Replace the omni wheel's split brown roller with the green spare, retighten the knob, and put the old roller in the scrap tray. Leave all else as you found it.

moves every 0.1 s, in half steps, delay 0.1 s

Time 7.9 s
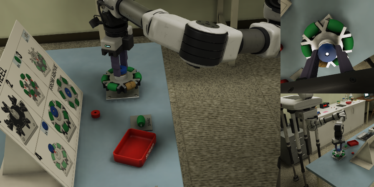C535 R473686549500600500533500594035e527625476

R500500500498390500500
R500500500498390500500e498502502
R500500500498390500500e498504500
R500500500498390500500e500496502
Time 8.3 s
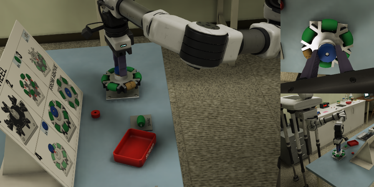C535 R473686549500600501455499589034e527626476

R500500500498390498500e498500502
R500500500498390498500e498498504
R500500500498396498514
R500500500498434498510
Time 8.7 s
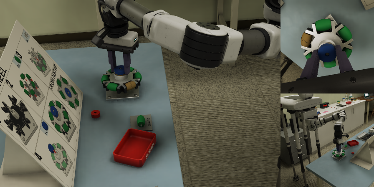C535 R473686549499600501408499539034e527626475

R500500500498476498500
hold
R500500500500500498500
hold
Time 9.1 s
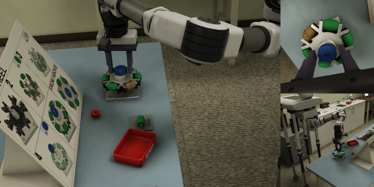C535 R473686549500600500401500511044e527623476

R500500498500508500500
R500500500500544500500
R500500500500584500500
R500500500500606500500
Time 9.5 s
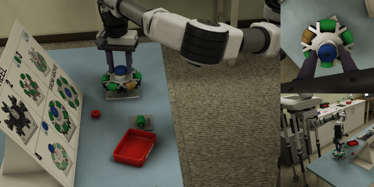C535 R473686549500600500405500531044e527624476

R500500500500610500500
R500500500500610500500
R500500500500610500500
R500500500500610500500e492536494
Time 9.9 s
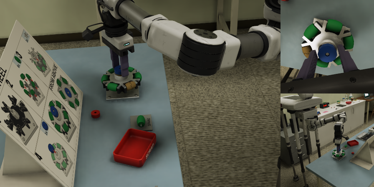C535 R473686549500600500456500590044e525630475

R500500500500610500500
R500502500502610500500
R500500500502610500500
R500500500500610500500
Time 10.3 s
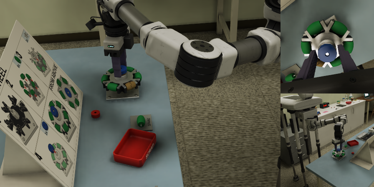C535 R473686549500600500535500594044e524637474

R498500500500610500500
R500500500500610500500
R500500500500610500500
R500500500500610500500e500500500
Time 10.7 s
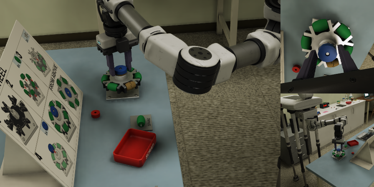C535 R473686549500600500592500540044e523641474

R500500500500610500500e504488498
R500500500500610500500
R500500500500610500500
R500502500500610500500
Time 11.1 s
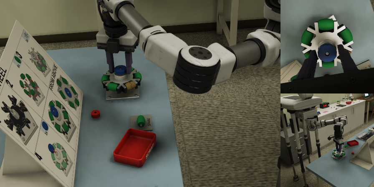C535 R473686549500600500592500461044e523641474

R500500500500610500500e502490500
R500500500500610498500e504480500
R500500500500610500500
R500502500502610500500
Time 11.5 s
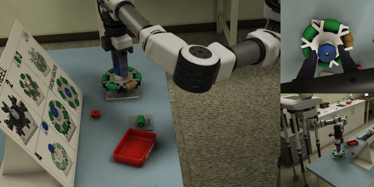C535 R473686549500600500536500407044e523640475

R500500500500610500500
R500500500500610500500e502490500
R500500500500602500500
R500500498500566500500
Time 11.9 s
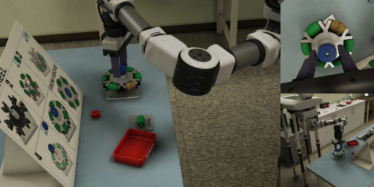C535 R473686549500600500458500409044e523642474

Re500494502
hold
R500498500500500500460
R500500500500500500460
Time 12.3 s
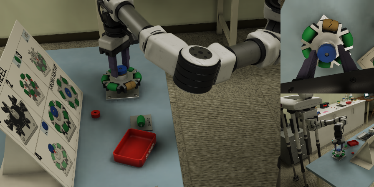C535 R473686549500600500441500419044e523641474

R500500500500500500460
hold
R500500500500500500463
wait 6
R500500500500454500500
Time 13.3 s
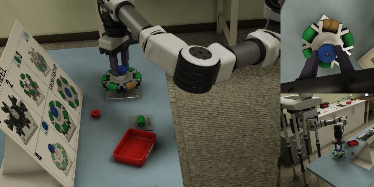C535 R473686549500600500441500419036e523641474

R500500500500410500500
R500500498498392500500
R500500498498390500500
R500500500498390500500
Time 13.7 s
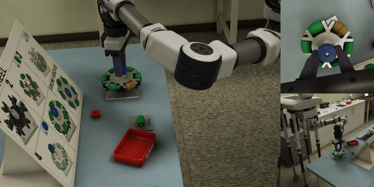C535 R473686549500600500488500401036e524638474

R500500500498390500500
R500500500498390500500
R500500500498390498500
R500500500498390498500
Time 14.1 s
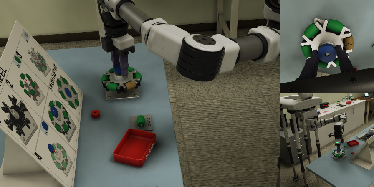C535 R473686549500600500563501423036e525633475

R500500500498390498500
R500500500498390498500
R500500500498388498500
R500500500500388498500e498502500
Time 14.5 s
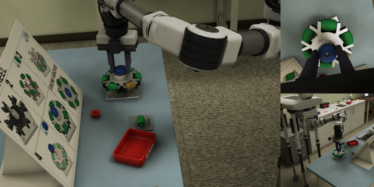C535 R473686549499600500600501492036e526626476

R500500500500390500500e496510498
R500500500500390500500e500500500
R500500500500390500500e498506500
R500500500500390500500
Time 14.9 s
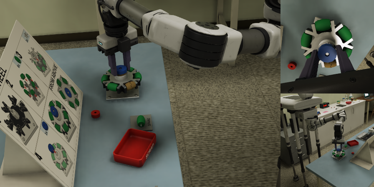C535 R473686549500600500581500559036e527626476

R500500500500390500500e502492502
R500500500500390500500e498504500
R500500500500390500500
R500500500500390500500e498502502
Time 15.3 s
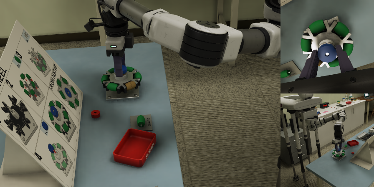C535 R473686549500600500504500600036e527626476

R500500500500390500500e498508500
R500500500500390498500
R500500500500390498500e498504500
R500500500498390500500e498502500
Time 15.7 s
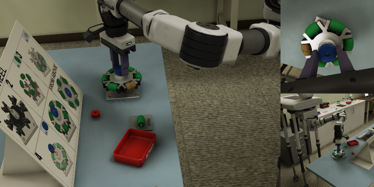C535 R473686549500600501431499572036e527625476

R500500500498396500514
R500500500498434498508
R500500498500474498500
hold
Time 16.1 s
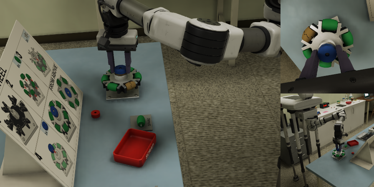C535 R473686549500600500401500512036e527624476

R500500500
hold
R500500500500508500500
R500500500500546500500
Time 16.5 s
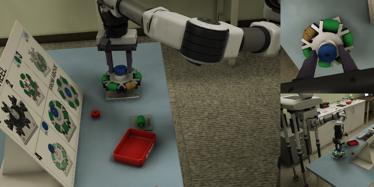C535 R473686549500600501400500510044e527624476

R500500500500586500500
R500500500500606500500e490536494
R500500500500610500500
R498500500500610500500
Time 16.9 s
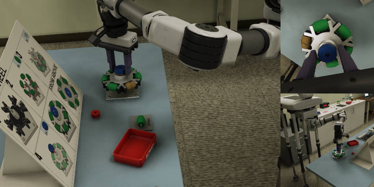C535 R473686549500600500418500558044e526628475

R500500500500610500500
R500500500502610500500
R500500500502610500500
R500500500500610500500
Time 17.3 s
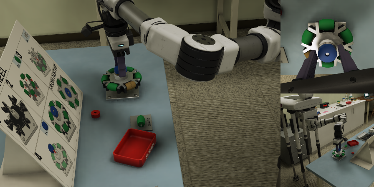C535 R473686549500600500485500599044e524634475

R500500500500610500500
R500500500500610500500
R500500500502610500500
R500500500502610500500
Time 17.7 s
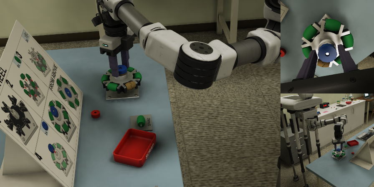C535 R473686549500600500561500579044e523639475

R500500500500610500500
R500500500500610500500e500498500
R500500500500610500500e502490500
R500500500500610500500
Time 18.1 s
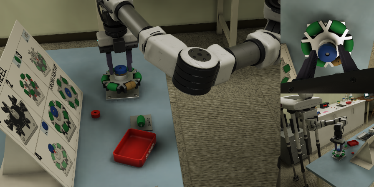C535 R473686549500600500599500510044e523641475

R500500500500610500500
R500500500500610500500e500498500
R500500500500610500500e504486498
R500500500500610500500
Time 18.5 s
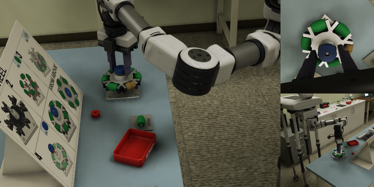C535 R473686549500600500576500435044e522641475

R500500500502610500500
R500500500500610500500
R500500500500610500500e502484502
R500502500500610500500
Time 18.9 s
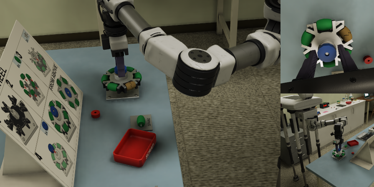C535 R473686549500600500506500400044e522643474

R500500498500602500500
R500500500500564500500
R498500500500524500500
R500500500
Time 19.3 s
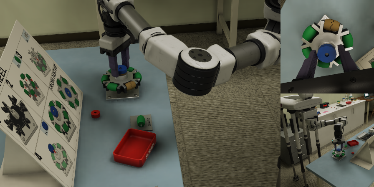C535 R473686549500600500443500418044e523642474

R500500500500500500460
R500500500500500500460
R500500500500500500460
hold
hold
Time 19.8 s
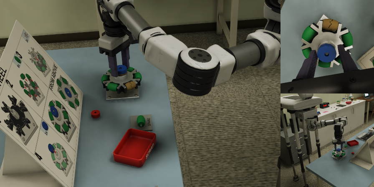C535 R473686549500600500441500419038e523642474

R500500500500500500490
R500500500500500500490
R500500500500500500490
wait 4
R500500498498454500500
R500500498498410500500
R500500498498392500500
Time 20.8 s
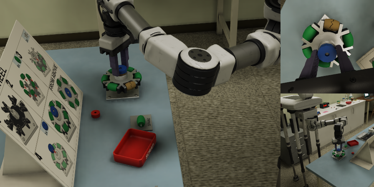C535 R473686549500600500443500418036e523641474

R500500500498390500500
R500500500498390500500
R500500500498390500500
R500500500498390500500
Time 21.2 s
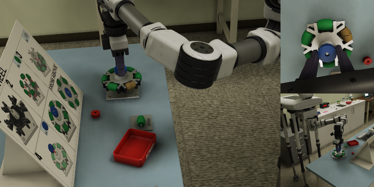C535 R473686549500600500528500404036e524637474

R500500500498390500500
R500500500498390498500
R500500500498390498500
R500500500498390498500e508462508
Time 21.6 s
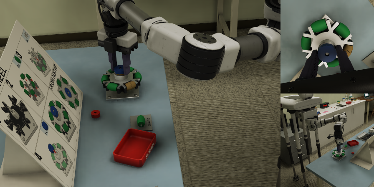C535 R473686549500600500589500454036e525632475

R500500500498390498500
R500500500498388498500e502486504
R500500500500388500500e498504500
R500500500500390500500
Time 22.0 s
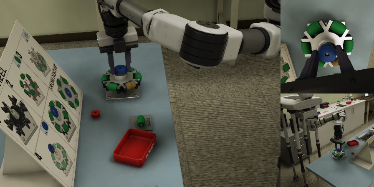C535 R473685549500600500597500522036e527626476

R500500500500390500500e500498502
R500500500500390500500e498504500
R500500500500390500500
R500500500500390500500e498504500
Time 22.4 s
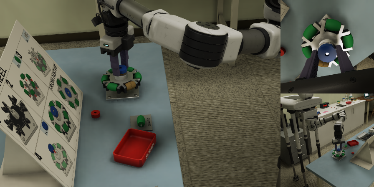C535 R473685549500600500542500591036e527626476

R500500500500390500500e498508500
R500500500500390500500e500498502
R500500500500390500500e498504500
R500500500500390498500
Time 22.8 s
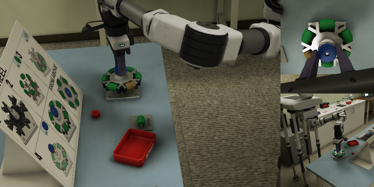C535 R473685549500600500464500593036e527625476

R500500500500390498500e498502502
R500500500498390500500e498506500
R500500498498396500514
R500500498498434500508
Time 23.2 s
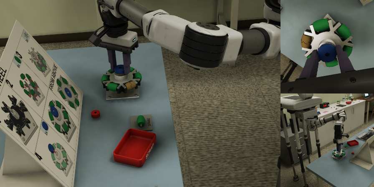C535 R473685549500600501412500548036e527626476

hold
R500500498500496498500
R500500500
hold
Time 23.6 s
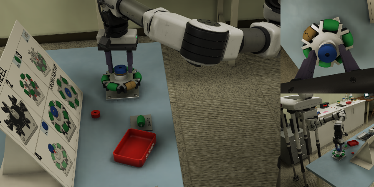C535 R473685549500600500401500510044e527624476

R500500500498508500500
R500500500500546500500
R500500500500586500500
R498500500500606500500
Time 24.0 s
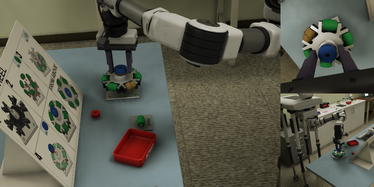C535 R473685549500600500403500523044e527625476

R500500502502608500500
R500500500502610500500e492536494
R500500500500610500500
R500500500500610502500
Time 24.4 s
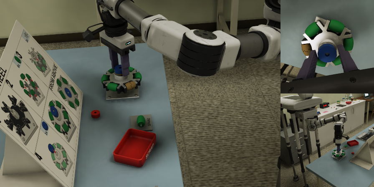C535 R473685549500600500448500585044e525632475

R500500500500610500500
R500500498500610500500
R500500500502610500500
R500500500502610500500
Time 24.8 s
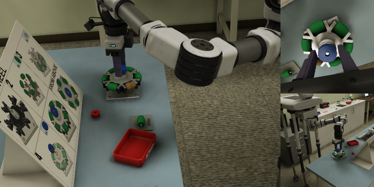C535 R473685549500600500525500597044e524637475

R500500500500610500500
R500500500500610500500
R500500500500610500500e500504498
R500500500500610500500e502490500
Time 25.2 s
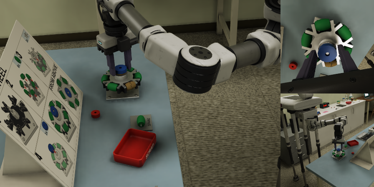C535 R473685549500600500587500549044e523641474

R500500500500610500500
R500500500500610500500
R500500500500610500500e498508500
R500500500500610500500e502484502
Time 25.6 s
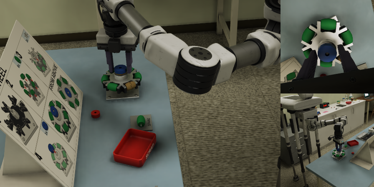C535 R473685549500600500596500471044e523641474

R500500500500610500500
R500500500500610500500
R500500500500610498500
R498500500500610500500e502496498
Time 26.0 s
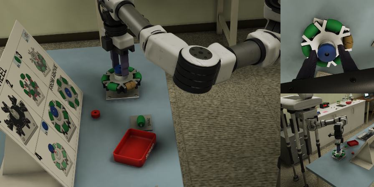C535 R473685549500600500545500411044e523641474

R500500500500610500500e504482500
R500500500500610500500
R500500500500602500500
R500500500500564500500
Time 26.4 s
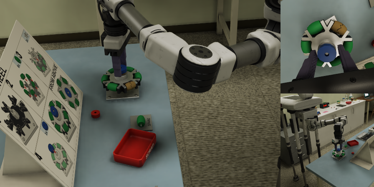C535 R473685549500600500467500406044e523641475

R500500500500524500500
hold
R500502500500500500460
R500500500500500500460
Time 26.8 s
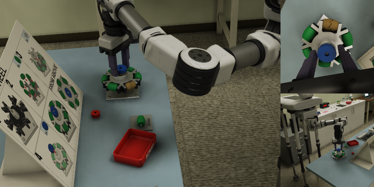C535 R473685549500600500441500419044e522642475

R500500500500500500460
R500500500500500500460
hold
hold
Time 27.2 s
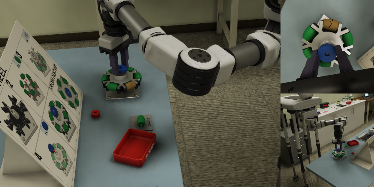C535 R473685549500600500441500419034e522642475

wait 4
R500500498500454500500
R500500498500410500500
R500500498500392500500
R500500500500390500500
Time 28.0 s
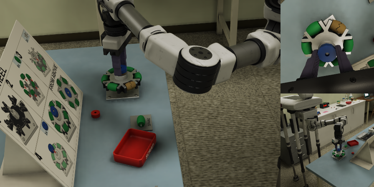C535 R473685549500600500478500402034e523641474

R500500500498388500500
R500500500498388500500
R500500500500390500500
R500500500500390500500
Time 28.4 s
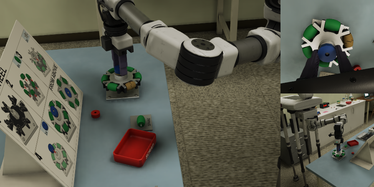C535 R473685549500600500556500417034e524636474

R500500500498390498500
R500500500500390498500
R500500500500390498500
R500500500498390498500
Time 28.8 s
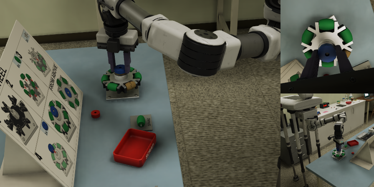C535 R473685549500600500598500482034e525630475

R500500500498390498500
R500500500500390498500e500494502
R500500500500390498500e498502500
R500500500500390498500e498500502
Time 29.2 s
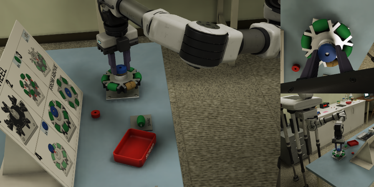C535 R473685549500600500586500550034e527626476

R500500500500390500500e498506500
R500500500500390500500
R500500500500390498500e498504500
R498500500500388498500e496508500
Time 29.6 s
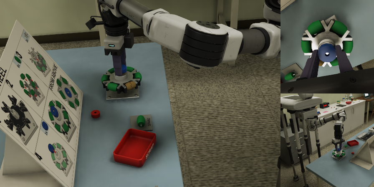C535 R473685549500600500514500599034e527625476

R498500500500388500500
R500500500498390500500e500496502
R500500500498390498500e498504500
R500500500500390498500
